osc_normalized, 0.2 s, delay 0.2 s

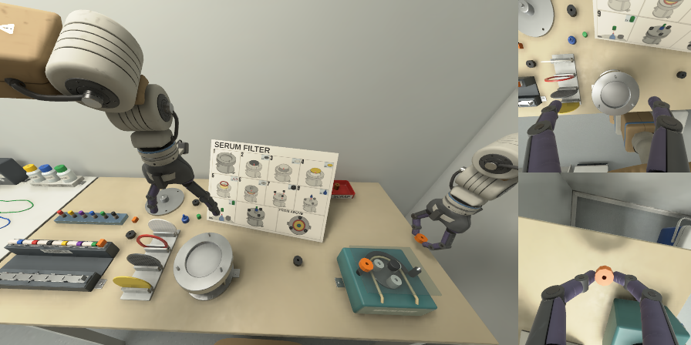R 417 -481 65, 0 0 -100, -99 -16 0, 21, tips 0 -20 145, 0 18 146. L 363 190 230, 0 0 -100, 0 -100 0, 126, tips 0 75 146, 0 -74 147. Base. Camera 110 2 553, 78 4 -63, 4 -100 0

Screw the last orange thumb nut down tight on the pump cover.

[-0.096, 0.091, 0.196, 0.004, -0.006, 0.533, 0.90, 0.000, 0.000, 0.000, 0.000, 0.000, 0.000, 0.000, 0.000, 0.000, 0.000, 0.000, 0.000, -1.00, 0.000, 0.000, 0.000, 0.000, 0.000, 0.000, 0.000, 0.000, 0.000]
